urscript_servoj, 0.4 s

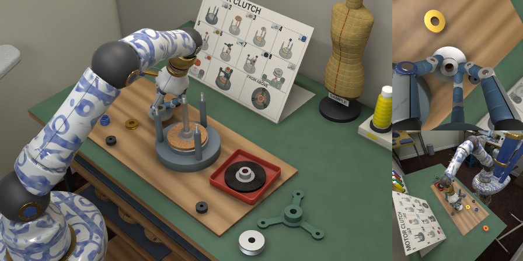R joints 16 43 33 82 1 62 -7, 566 143 854, -11 38 -92, 96 28 0, 19, tips 0 -36 146, 5 4 145, -8 6 144. Torso joints 427. Base. Camera -227 -881 1872, 50 56 -66, 71 -70 -5
servoj([0.2749, 0.7583, 0.5743, 1.4391, 0.0207, 1.0803, -0.1238])
rq_move(221)
set_thumb([0.000, -0.036, 0.146])
set_index([0.005, 0.004, 0.145])
set_middle([-0.008, 0.006, 0.144])
set_torso([0.427])
set_base([0.000, 0.000, 0.0000])

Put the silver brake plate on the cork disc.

servoj([0.2897, 0.6549, 0.5933, 1.3273, 0.0580, 1.2835, -0.0982])
rq_move(249)
set_thumb([0.000, -0.023, 0.142])
set_index([-0.006, -0.005, 0.137])
set_middle([0.003, -0.003, 0.137])
